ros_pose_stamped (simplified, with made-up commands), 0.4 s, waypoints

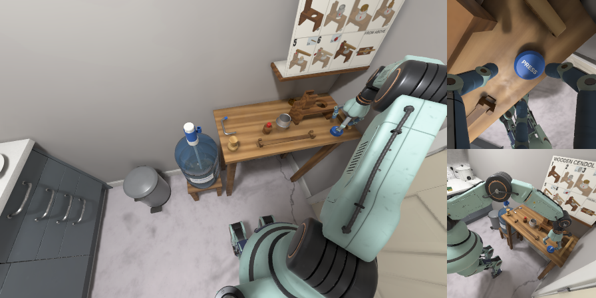R 422 -482 75, 3 -5 -100, -98 -21 -2, 71, tips 0 -44 146, 38 22 146, -37 22 146. Base. Camera 40 196 685, 50 -10 -86, -20 -98 0
pose: {position: {x: 0.4217, y: -0.4821, z: 0.0747}, orientation: {x: 0.778, y: -0.627, z: 0.030, w: 0.010}}
gripper: {position: 0.0712}
thumb: {thumb_x: 0.0000, thumb_y: -0.0436, thumb_z: 0.1463}
index: {index_x: 0.0376, index_y: 0.0220, index_z: 0.1463}
middle: {middle_x: -0.0375, middle_y: 0.0223, middle_z: 0.1460}
base: {forward: 0.0000, left: 0.0000, turn_left: 0.000}

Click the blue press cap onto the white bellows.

pose: {position: {x: 0.4183, y: -0.4969, z: 0.0475}, orientation: {x: 0.749, y: -0.662, z: -0.004, w: 0.001}}
gripper: {position: 0.0715}
index: {index_x: 0.0378, index_y: 0.0222, index_z: 0.1463}
middle: {middle_x: -0.0377, middle_y: 0.0225, middle_z: 0.1460}
base: {forward: -0.0002, left: 0.0001, turn_left: 0.000}
